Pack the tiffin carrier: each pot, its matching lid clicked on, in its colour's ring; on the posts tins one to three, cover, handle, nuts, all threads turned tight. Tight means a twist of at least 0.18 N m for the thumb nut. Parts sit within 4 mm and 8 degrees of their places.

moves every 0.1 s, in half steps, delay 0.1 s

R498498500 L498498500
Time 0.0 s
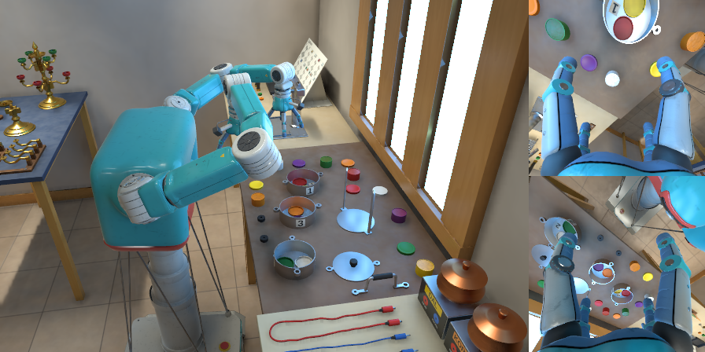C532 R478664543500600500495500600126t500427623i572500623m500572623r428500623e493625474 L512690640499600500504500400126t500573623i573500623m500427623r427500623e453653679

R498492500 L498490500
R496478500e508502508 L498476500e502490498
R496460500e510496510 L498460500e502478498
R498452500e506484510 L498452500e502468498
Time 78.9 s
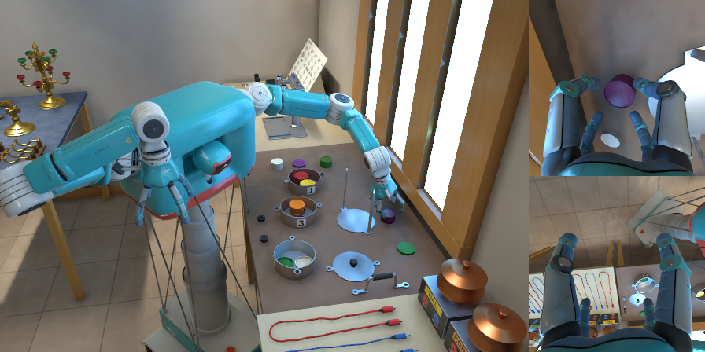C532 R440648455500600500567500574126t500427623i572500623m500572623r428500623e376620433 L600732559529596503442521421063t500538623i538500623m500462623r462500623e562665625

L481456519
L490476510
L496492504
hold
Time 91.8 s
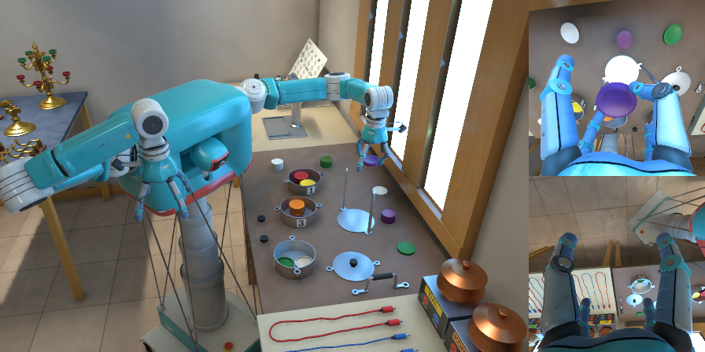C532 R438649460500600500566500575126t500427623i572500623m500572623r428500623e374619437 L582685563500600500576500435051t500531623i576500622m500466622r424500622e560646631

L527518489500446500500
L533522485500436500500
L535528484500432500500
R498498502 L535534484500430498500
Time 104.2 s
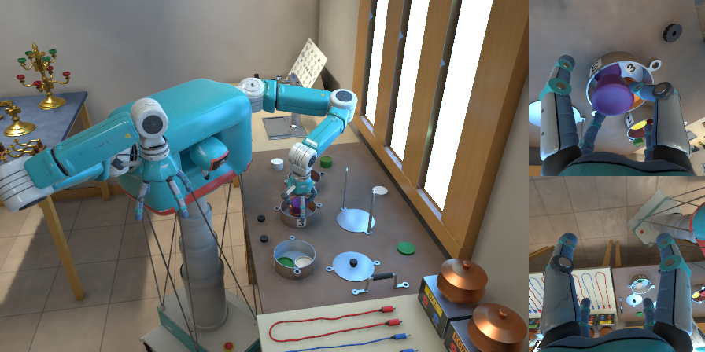C532 R438649461500600500566500575126t500427623i572500623m500572623r428500623e374619437 L522721558497597524401500488049t500531622i575500622m500468623r425500622e562654605

L502510504496500498500
L504524506494500498500
L504536506
L502540502
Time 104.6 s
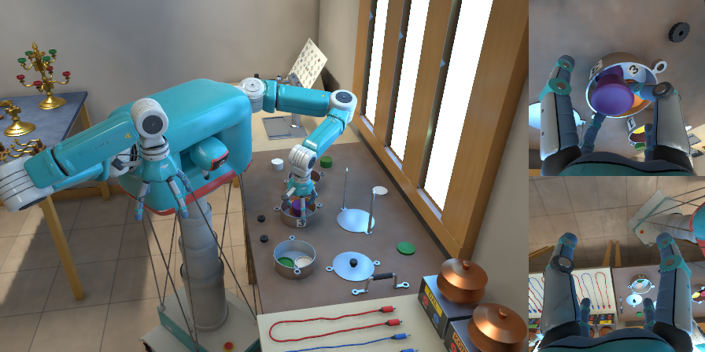C532 R438649461500600500566500575126t500427623i572500623m500572623r428500623e374619437 L523724558497597522401500488049t500531622i575500622m500468623r425500622e562656607

L498534500
L498526500
L500520500
L500516502t500489497m500515496
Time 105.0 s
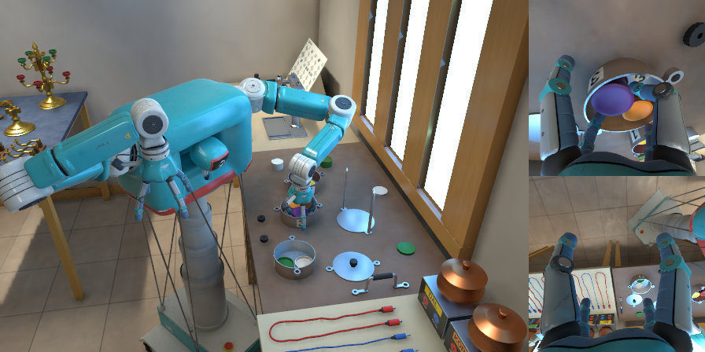C532 R438649461500600500566500575126t500427623i572500623m500572623r428500623e374619437 L523732558497598522401500488049t500531622i575500622m500468623r425500622e561661607

Lt500496499m500505499
Lt500501500m500499500
Lt500502500m500498500
Lt500503500m500497500
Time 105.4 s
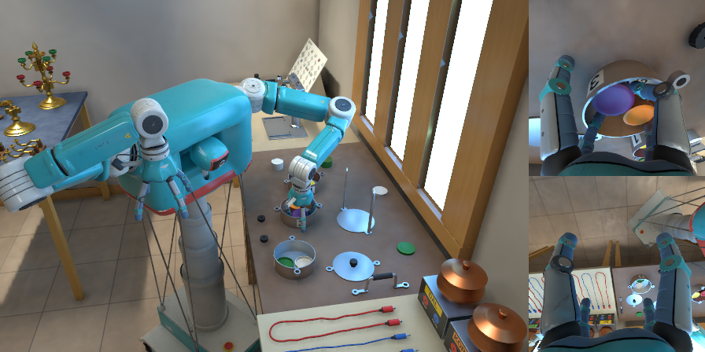C532 R438649461500600500566500575126t500427623i572500623m500572623r428500623e374619437 L523734558497598522401500488052t500532623i575500622m500467623r425500622e561662607

Lt500503500m500497500
Li501500499m500497500r499500499
Lm500497500
Lm500497500
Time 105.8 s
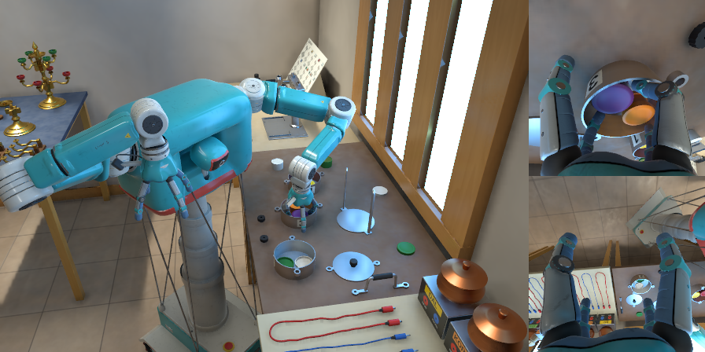C532 R438649461500600500566500575126t500427623i572500623m500572623r428500623e374619437 L523734558498598522401500488057t500535623i575500621m500465623r424500622e561662607

Li501500500m500497500r499500500
hold
hold
hold
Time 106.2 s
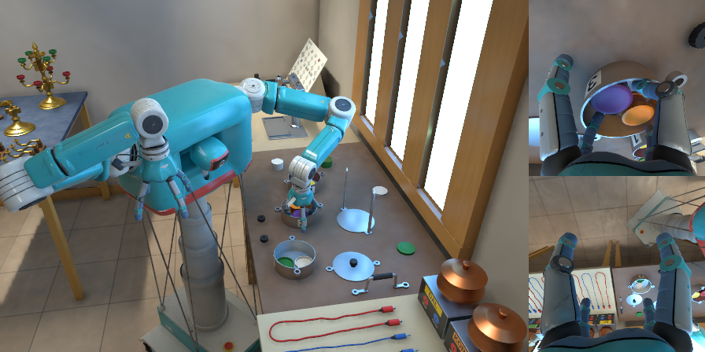C532 R438649461500600500566500575126t500427623i572500623m500572623r428500623e374619437 L523734558498598522401500488059t500536623i577500621m500463623r423500621e561662607

hold
L498482500
L498466500
L500460502t500501500i508500496r492500496
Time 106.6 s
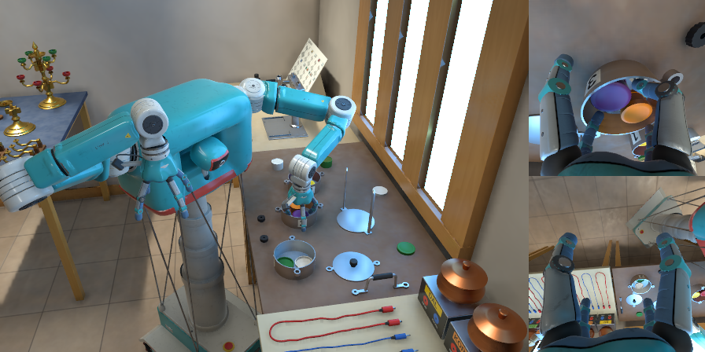C532 R438649461500600500566500575126t500427623i572500623m500572623r428500623e374619437 L523733558497598522401500487060t500536623i577500621m500462623r423500621e561661607

L500460506t500504500i514500492m500498500r488500493
L511462523498496500500i514500492r488500492
L524464543496492500500i511500492r490500493
L535462564494488500500i507500494r491500493
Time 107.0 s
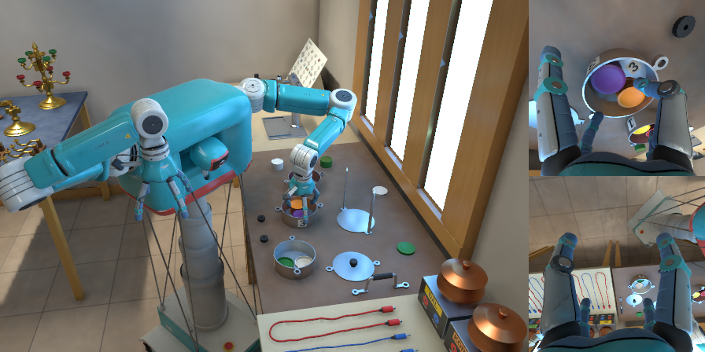C532 R438649460500600500566500575126t500427623i572500623m500572623r428500623e374619437 L525724561497598521401500486065t500539623i590500614m500461623r412500615e562656610

L542460580494484500500
L544466586494482500500t500501500i506500495
L546474590496482498500r498500498
L548486590494482498500
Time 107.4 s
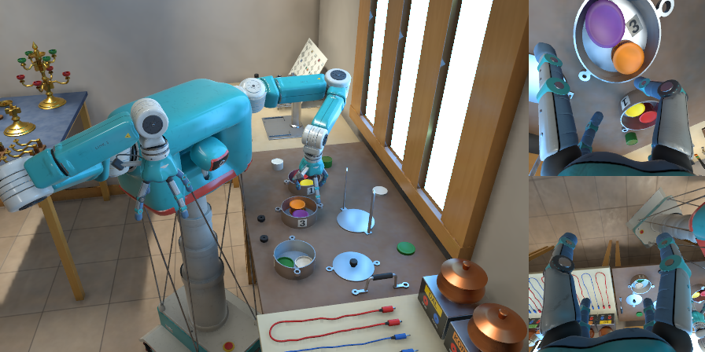C532 R438649461500600500566500575126t500427623i572500623m500572623r428500623e374619437 L534716578495599516404500474066t500540623i593500611m500461623r405500610e560646633

L548494592494482498500i502500498r499500499
L552498590494482498500
L556498585494480498500
L573496559494480498500
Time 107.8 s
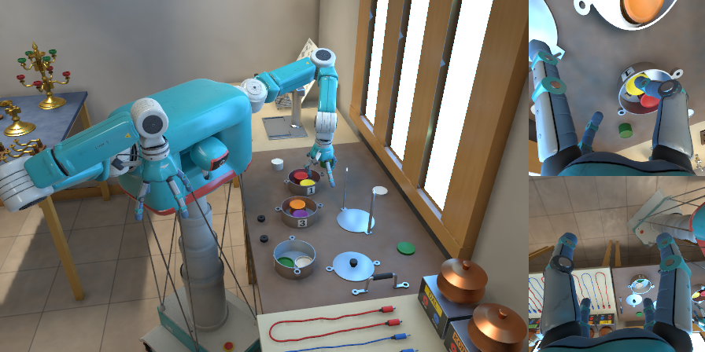C532 R438648461500600500566500575126t500427623i572500623m500572623r428500623e374619437 L545716598495599510408500460066t500540623i595500610m500461623r404500609e548634657

L591498534494480496500i502500498
L599502514494482496500
L600508502494482496500
L595524490494482496500
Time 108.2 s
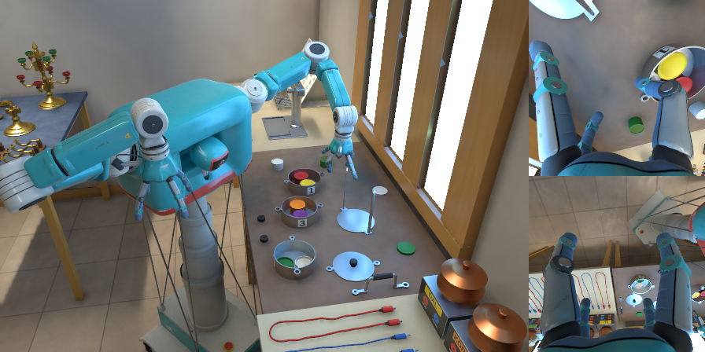C532 R438649461500600500566500575126t500427623i572500623m500572623r428500623e374619437 L565716604497600505415500447066t500540623i595500610m500461623r404500609e543630663

L589540482496484496500e536534460
L585548478496484496500e536542458
L579544475496484496500e532542457
L561538485496488496500
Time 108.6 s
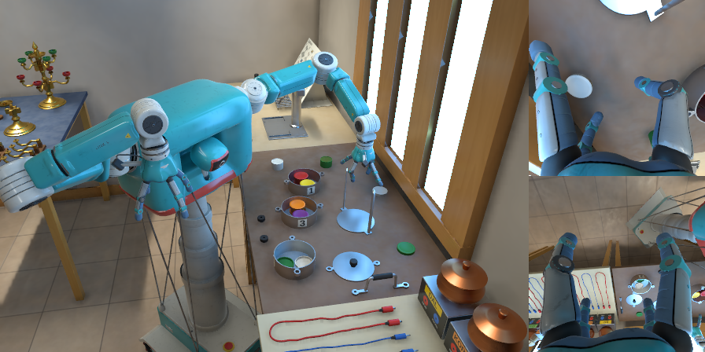C532 R438649460500600500566500575126t500427623i572500623m500572623r428500623e374619437 L585725600498600502422500437066t500540623i595500610m500461623r404500609e550637655

L547524488496492496500
L524512495
hold
hold
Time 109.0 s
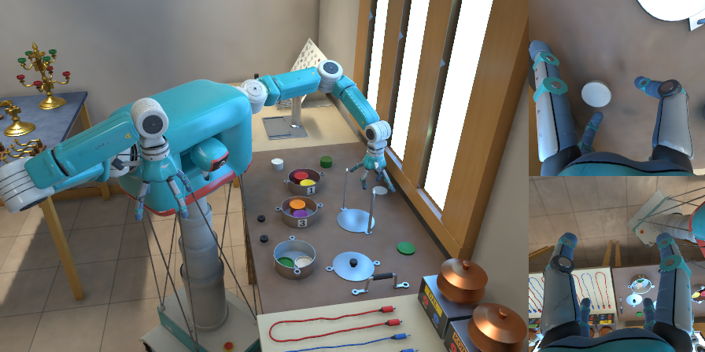C532 R438648461500600500566500575126t500427623i572500623m500572623r428500623e374620437 L593731598500600500426500433066t500540623i595500610m500461623r404500609e554643649

hold
L506510490
L513524483
L511530484
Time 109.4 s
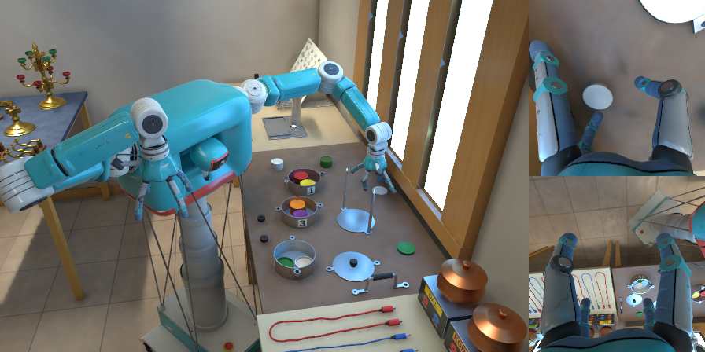C532 R438648461500600500566500575126t500427623i572500623m500572623r428500623e374620437 L594732597500600500426500433066t500540623i595500610m500461623r404500609e554644648

L504528492
L500524498
L498518500
L486510497
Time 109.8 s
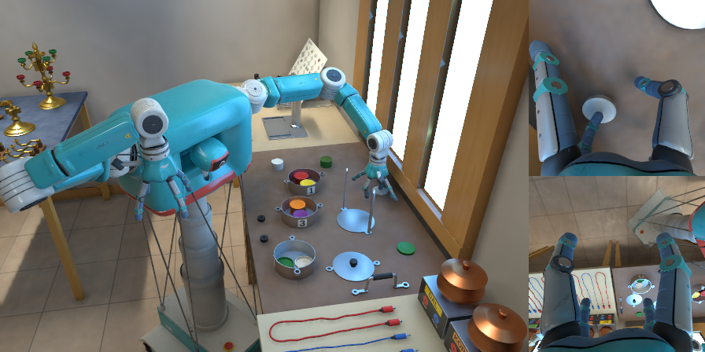C532 R438649461500600500566500575126t500427623i572500623m500572623r428500623e374620437 L595738595500600500426500433066t500540623i595500610m500461623r404500609e556649645

L470502495
L462502496m500500501
L464502498m500501501
L478502499
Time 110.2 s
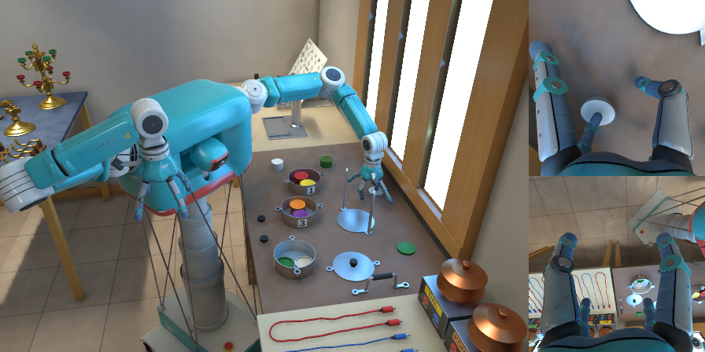C532 R438649461500600500566500575126t500427623i572500623m500572623r428500623e374620437 L591739594501600500426501433068t500540623i595500610m500458623r404500609e555648646

Lm500503501
hold
hold
L496486504t500502500m500502500
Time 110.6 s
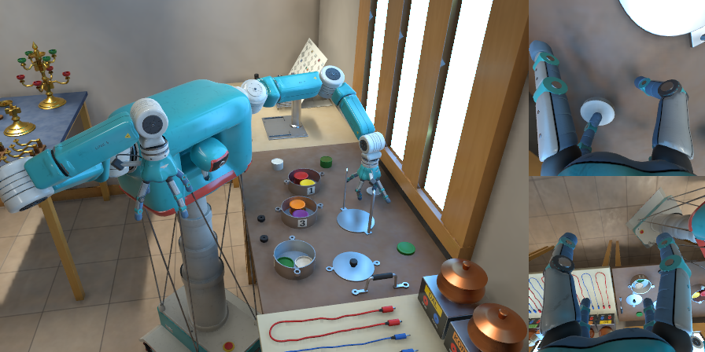C532 R438649461500600500566500575126t500427623i572500623m500572623r428500623e374620437 L589739594501600500426501433069t500540623i595500610m500458623r404500609e555648647

L498470508
L511462525
L518468539m500499500
L520478541
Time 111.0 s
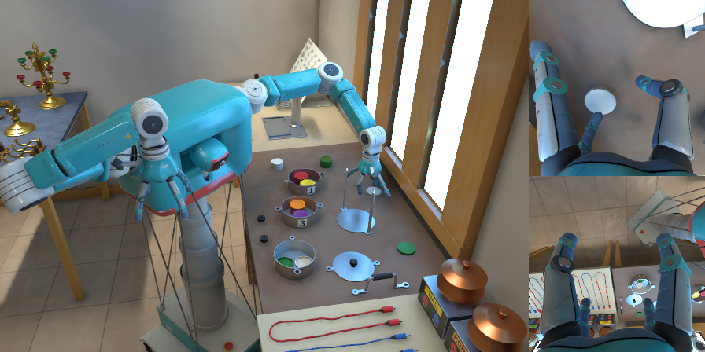C532 R438649460500600500566500575126t500427623i572500623m500572623r428500623e374620437 L590734597500600500426500433069t500542623i595500610m500460623r404500609e554645649

L517488533
L509494518
L502496506
hold
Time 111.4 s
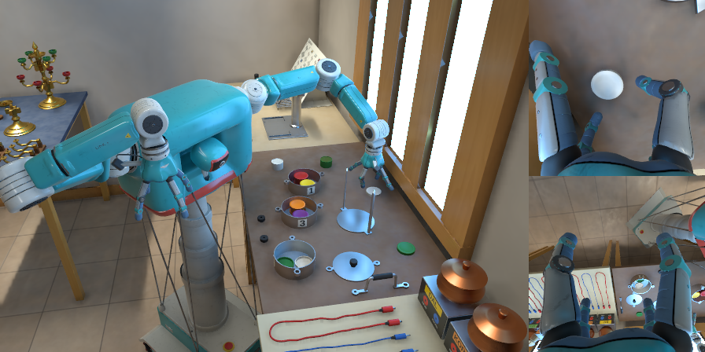C532 R438649461500600500566500575126t500427623i572500623m500572623r428500623e374620437 L593732603500600500426500433070t500542623i595500610m500459623r404500609e552643652

hold
L512510495
L523524489
L520534491
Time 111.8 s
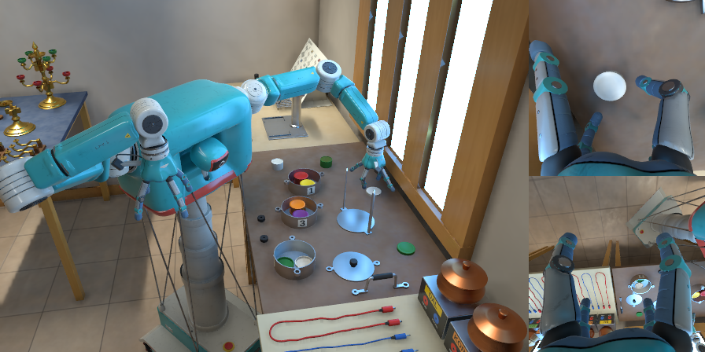C532 R438648461500600500566500575126t500427623i572500623m500572623r428500623e374620437 L594733602500600500426500433070t500542623i595500610m500459623r404500609e553644651

L512534497t500496501i502500498m500504500
L504526500m500505500
L500518500t500495500m500505500
L498510500t500495500i502500498m500505500
